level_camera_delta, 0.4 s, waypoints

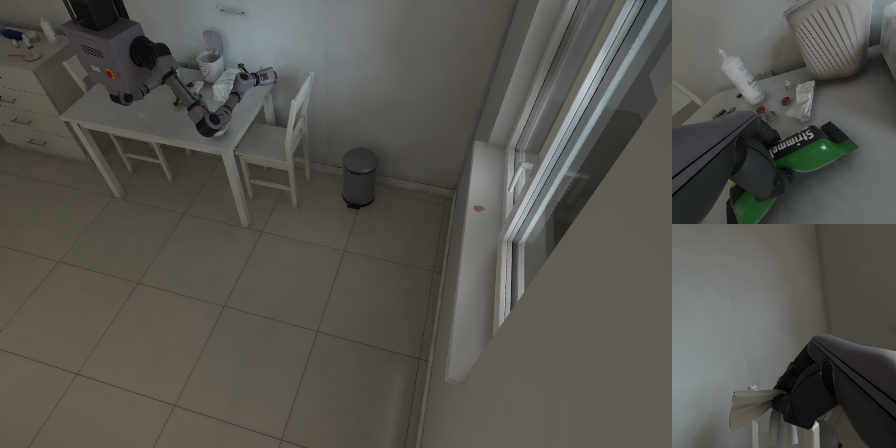R -349 1214 1980, 10 58 81, 94 -32 12, 0, tips 14 33 123, 20 45 124, 5 43 123, -11 47 122, -28 48 109. L -939 1550 2243, 12 99 6, 41 1 -91, 3, tips 16 -40 121, 21 -58 124, 5 -59 123, -12 -59 122, -30 -58 109. Base. Camera 1565, 0 78 62, 100 1 0

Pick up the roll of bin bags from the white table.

R500500500t505533484i499483490m500494496r499500500 L500492499501500500497t501496500i499509499m500504500r500506499l501505500 B500500500
